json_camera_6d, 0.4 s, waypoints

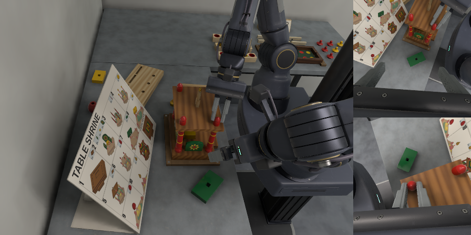R 127 -1 836, -19 94 30, -98 -21 6, 18. L 133 71 593, -28 22 93, 92 -20 32, 110. Base. Camera 1587, 10 -69 -72
{"right": {"position": [0.127, -0.001, 0.836], "rotation": [-0.116, 0.281, -0.953, -0.976, -0.212, 0.056], "gripper": 0.018}, "left": {"position": [0.133, 0.071, 0.593], "rotation": [-0.264, -0.953, 0.151, 0.924, -0.204, 0.325], "gripper": 0.110}, "base": [0.000, 0.000, 0.000]}

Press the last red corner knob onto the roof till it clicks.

{"right": {"position": [0.127, 0.001, 0.840], "rotation": [-0.124, 0.301, -0.946, -0.977, -0.206, 0.062], "gripper": 0.000}, "left": {"position": [0.132, 0.071, 0.593], "rotation": [-0.264, -0.953, 0.151, 0.924, -0.205, 0.324], "gripper": 0.110}, "base": [0.000, 0.000, 0.000]}
